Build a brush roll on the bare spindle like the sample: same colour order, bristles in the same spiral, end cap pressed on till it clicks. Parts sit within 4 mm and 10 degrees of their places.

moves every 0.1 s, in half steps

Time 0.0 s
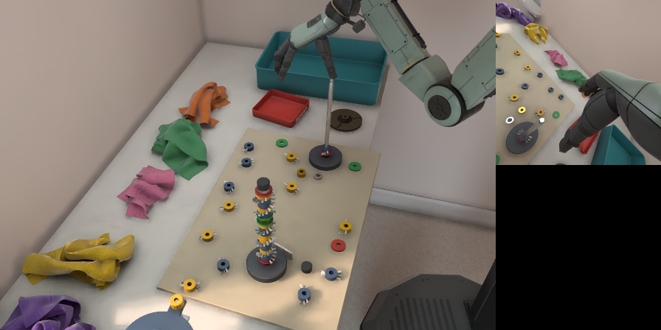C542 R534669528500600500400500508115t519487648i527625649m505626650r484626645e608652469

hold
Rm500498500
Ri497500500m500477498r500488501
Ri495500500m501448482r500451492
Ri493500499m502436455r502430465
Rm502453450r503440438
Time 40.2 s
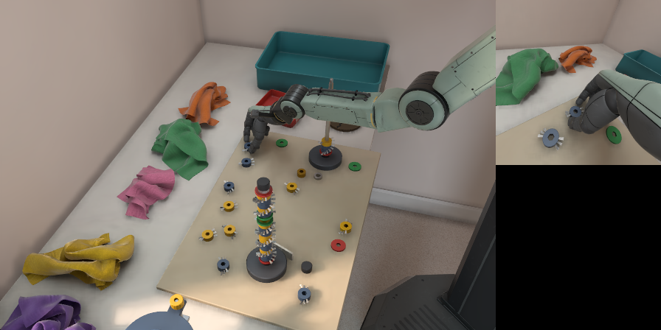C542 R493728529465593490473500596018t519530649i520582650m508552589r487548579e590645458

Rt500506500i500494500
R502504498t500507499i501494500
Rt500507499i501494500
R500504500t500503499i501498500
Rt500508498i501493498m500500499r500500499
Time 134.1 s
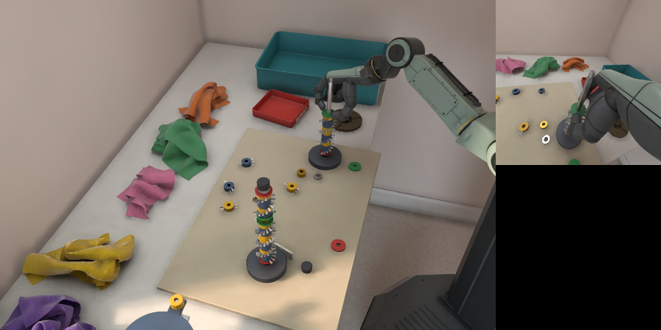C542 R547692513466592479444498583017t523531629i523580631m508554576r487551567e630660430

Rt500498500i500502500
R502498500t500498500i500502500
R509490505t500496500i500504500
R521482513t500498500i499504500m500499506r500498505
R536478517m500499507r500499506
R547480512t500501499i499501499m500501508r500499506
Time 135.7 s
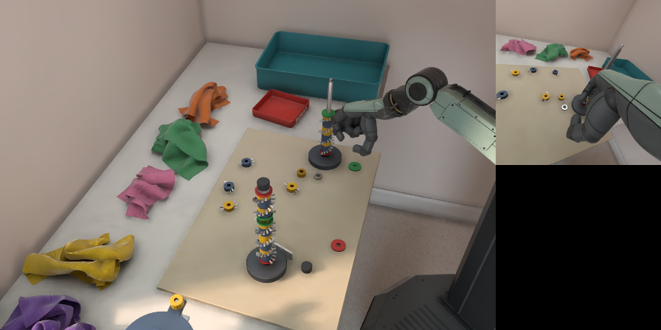C542 R557698486476596485445499583022t522528628i522585630m508553589r487549580e649658410

R428546481508498489500
R422548498508498487500
R421552516508498485500
R427556531510498485500
R442558541510498485500
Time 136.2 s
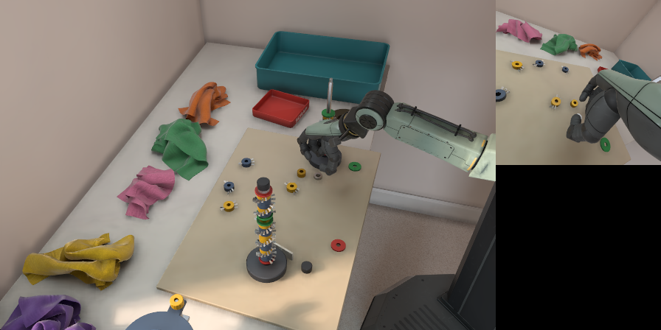C542 R535714486491599493443500582022t522528628i522585630m508553590r487549580e636660424

R462558545510498487500
R479552540508498489500
R492544527507498493500
R500530518504500497500
R503514508
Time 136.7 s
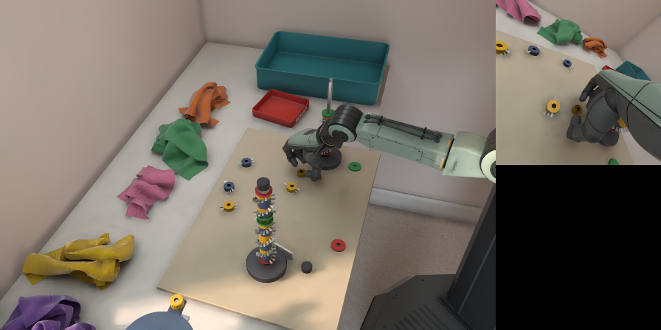C542 R529726494500600499442501581022t522528628i522585630m508553590r487549580e625660430

hold
hold
hold
hold
R501508506
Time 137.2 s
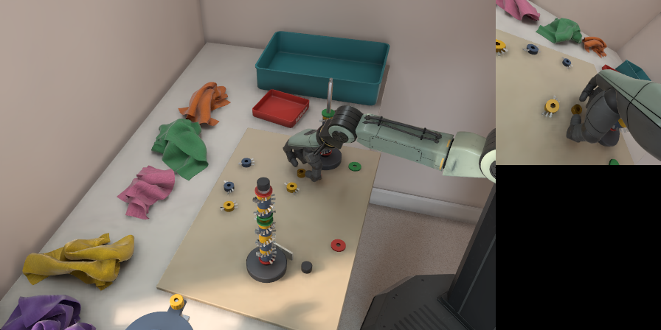C542 R530727495500600500442500581022t522528628i522585630m508553590r487549580e625660430

R501514510
R500518512
R501518510
R501516506
R500512502
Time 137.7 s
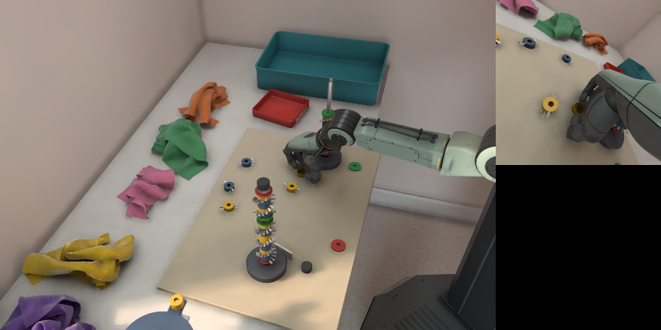C542 R530732498500600500442500581022t522528628i522585630m508553590r487549580e623660432

hold
R500502500
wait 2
Rt500501500i500498500
Rt500505500i501495500
hold
Ri501495500
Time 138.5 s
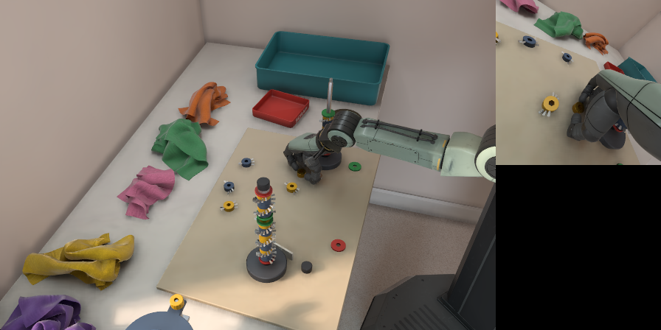C542 R530733498500600500442500581017t522531628i523582630m508553590r487549580e623660432

Ri500495500
Rt500501500i500495500
Rt500502500i501495500
Rt500503500i501495500
Rt500499500i500499500
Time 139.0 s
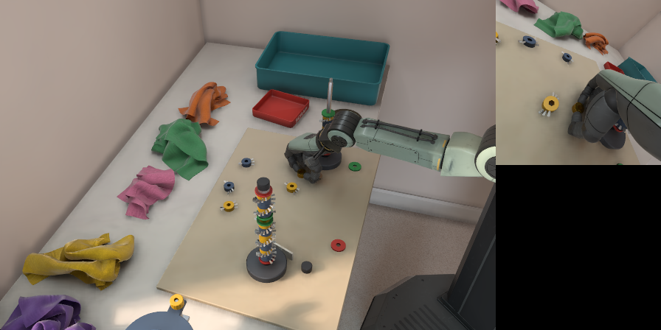C542 R530733498500600500442500581010t522534629i524574631m508553590r487549580e623660432

Rt500502499i500498499m500500499r500500499
Rt500505498i500496498m500499496r500500496
Rt501507497i501494497
R500496500m500500496r500500496
R500484500t500507498i501492497m500500496r500500497
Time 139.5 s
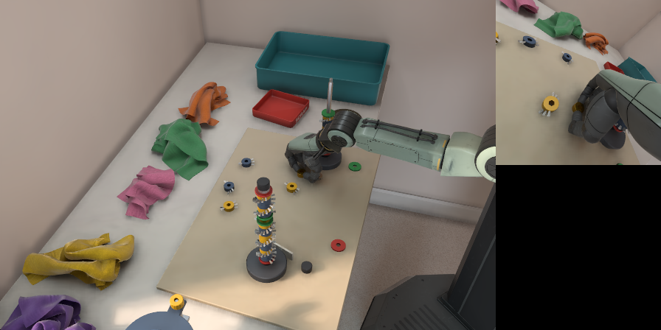C542 R530732498500600500442500581008t523536628i524574630m508552586r487549576e623660432

R498466500m500500496r500500497
R495446495500498500500t500506498m500500496r500500497
R489428492m500500496r500501497
R483414488
R481404487m500500496r500501497
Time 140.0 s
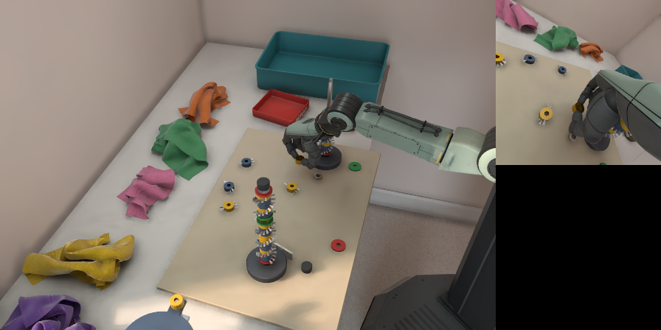C542 R528716496500600500441500581008t522536628i524574631m508552580r487549571e624660431

R487398490498502500500
R495396493498504500500
R506396499500506500500m500502499r500501498
R518398502500506498500
R527400510498506498500
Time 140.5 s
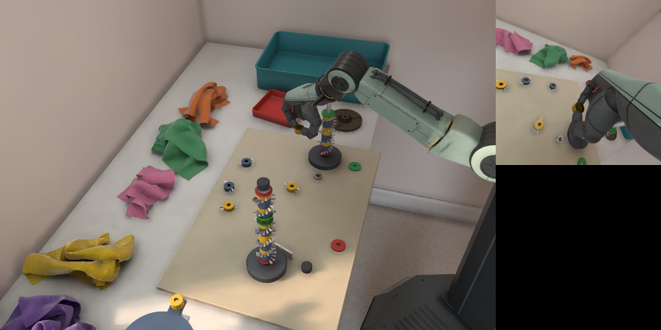C542 R528688495499600500444499583009t522536628i524574631m508554576r487551568e620659433

R536404517498506498500
R545412524500506498500
R554418531500506498500
R561428540
R562444548498502498500
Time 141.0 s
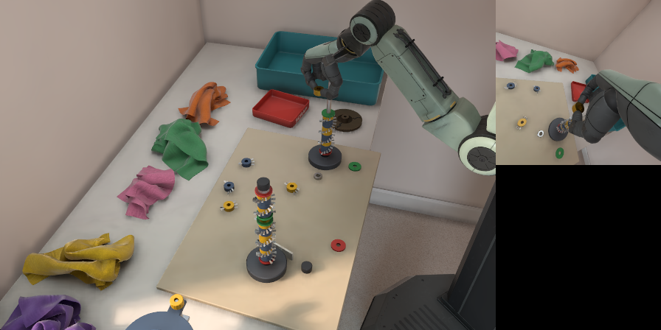C542 R541664502499600500448499586009t522536628i524574631m508554576r487551567e617658438

R558470552498504498500
R552492547
R538504531500504500500
R524506519
R511504508500502498500
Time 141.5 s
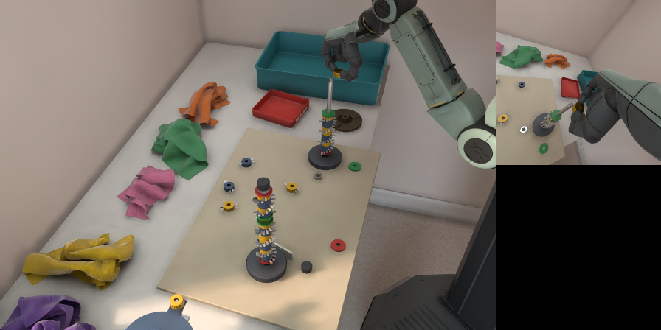C542 R553661513499600499451500587009t522536628i524574631m508554576r487551567e618658441

R504502503500502498500
hold
hold
hold
R494500501502502500500
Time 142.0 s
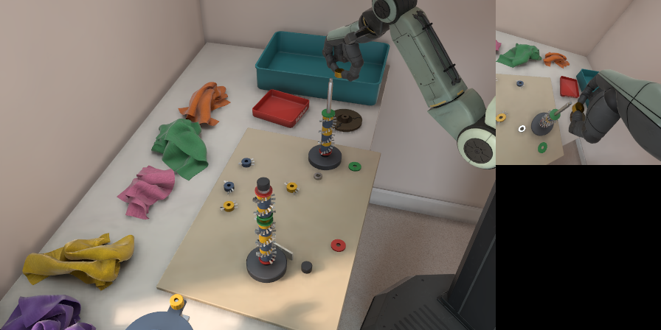C542 R553661513500600499452501587009t522536628i524574631m508554576r487551567e618658441

R486500502504502501500
R481500504504502501500
R481502504
R486504502502502500500
R492506501502502500500
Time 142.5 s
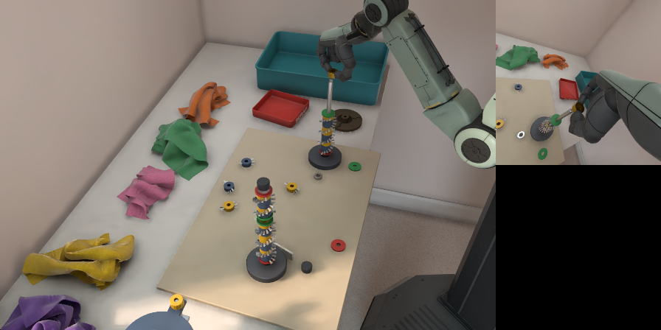C542 R549662514500600502453498588009t522536628i524574631m508554576r487551567e617658441

R496508499
R498510500
R500512500
R500514500
R500514500
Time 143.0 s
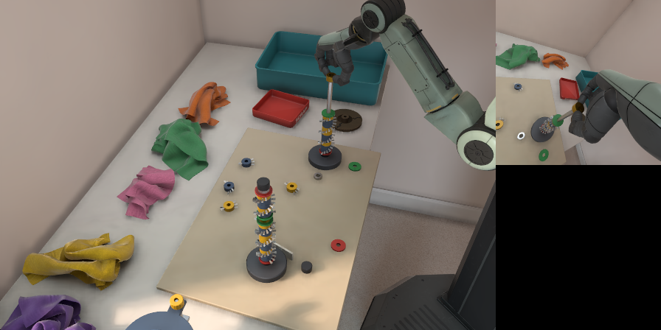C542 R548665514500600502454498589009t522536628i524574631m508554576r487551567e618658440

R500516500
R500520500
R500524500500500502500
R502518500494500513500
R502508502489500525500
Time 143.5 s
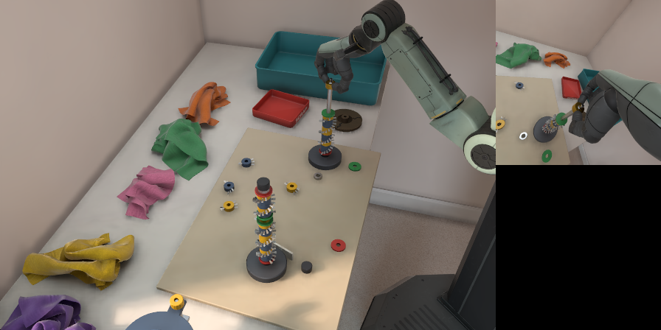C542 R548670514496600500454498589009t522536628i524574631m508554576r487551567e621659437

R502502502486500530500
R502506500484500530500
R502518500484500530500
R502534500486500528500
R500552500491502519500
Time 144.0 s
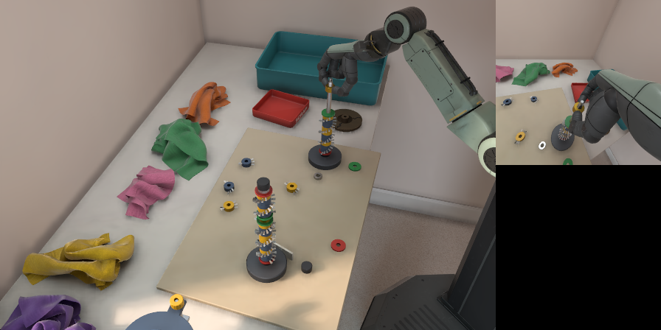C542 R547674513469594486454498589009t522536628i524574631m508554576r487551567e628660433

R500564500
R500562500
R500552500500500500500
R500536500
R500524500
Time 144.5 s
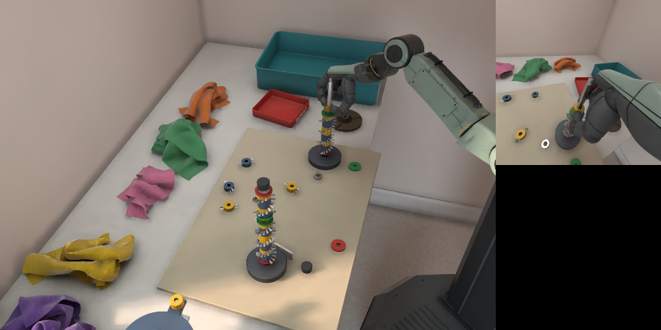C542 R547689513466593484455498589009t522536628i524574631m508554576r487551567e631660428

R500512500
hold
hold
R500502500t501503499i501496498
Rt500501500i500499500
Rt500499500i500501500
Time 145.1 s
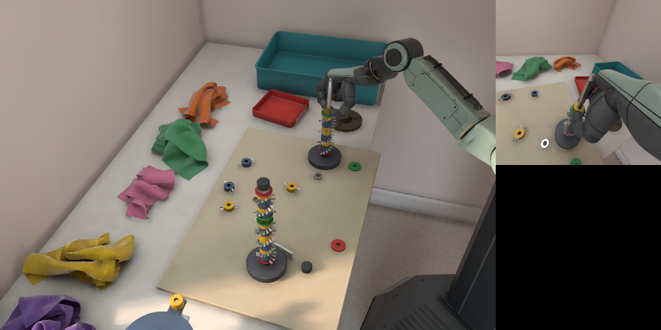C542 R547690513466593485455498589009t523536629i524575631m508554576r487551567e631660428

hold
Rt500498500i500501500
R502498500
R511490506t500494501i499505499m500500501r500500501
R525484511t500492500i499510499m500499506r500498506
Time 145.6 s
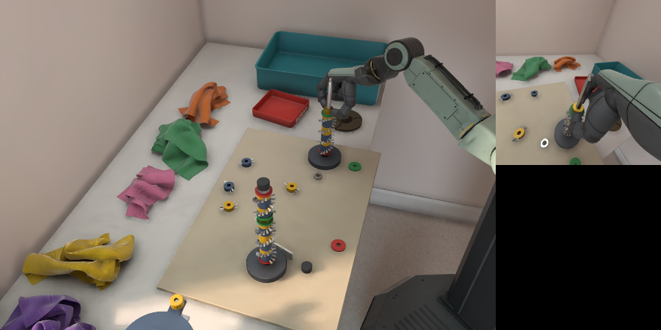C542 R548690514466593485455498589014t523533629i523577631m508554576r487551567e632660428

R537488511500502500500t499490500i498512499m500498509r500497508
R545498510500506500500t499495500i499507500m500498509r500498508
R553522497500510500500m500500507r500500506
R555548483498510500500t500501500r500500504
R545570467498510500500r500500503
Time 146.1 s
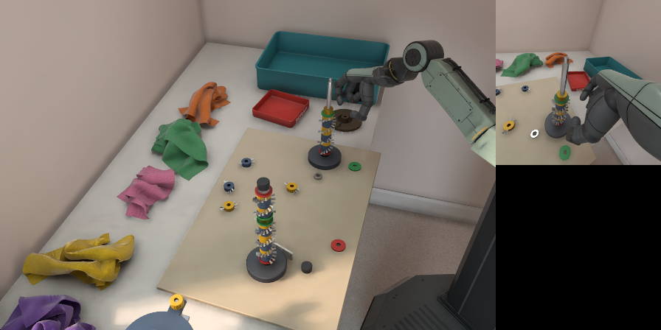C542 R560692515465593486460498591027t522524629i522588631m508552588r487548577e635660421

R534582458500510500500m500500501
R520588452500512498500
R508588453500516498500
R505586460500518498500
R506578471500520498500
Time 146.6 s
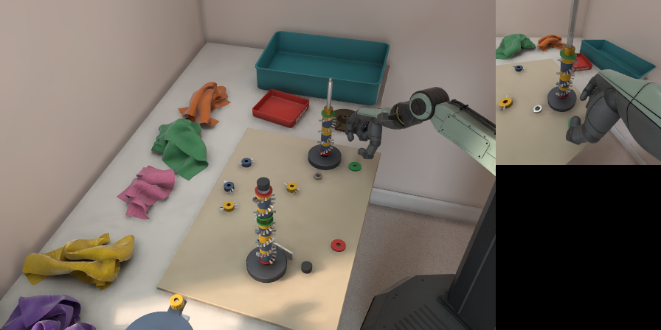C542 R566717503464593490473499596026t522525629i522588631m508552589r487548580e644658407

R506562487500516500500
R504544497498510500500
R502524502500506500500
R500508502500502500500
hold
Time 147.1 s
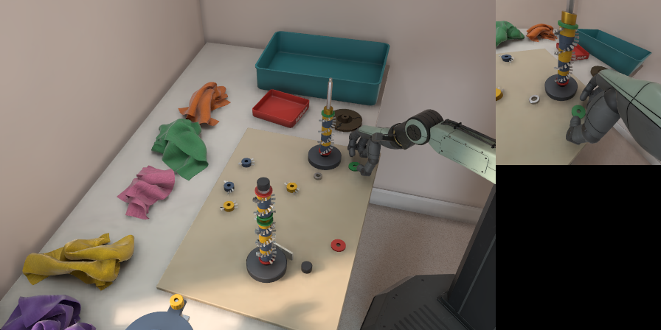C542 R567728501463593493482500598026t522525629i522588631m508552589r487548580e646658407

hold
hold
R499508504
R499514508
R501518508
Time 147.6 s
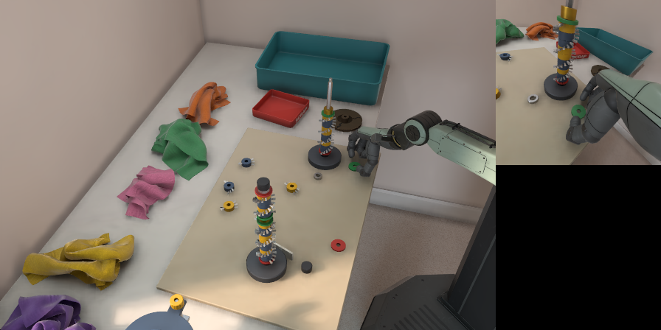C542 R567730502463593493481500598026t522525629i522588631m508552589r487548580e645658408

R501518506
R499516504
R498512502
R500512500
R500510500
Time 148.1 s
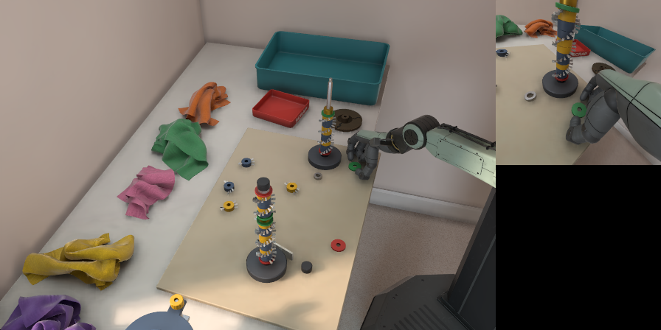C542 R567733503463593493481500598026t522525629i522587630m508552589r487548580e644658409

R500508500
hold
Ri500501500
hold
Rt500502500i500499500
R500508500t500505500i500496501
hold
Ri501495500
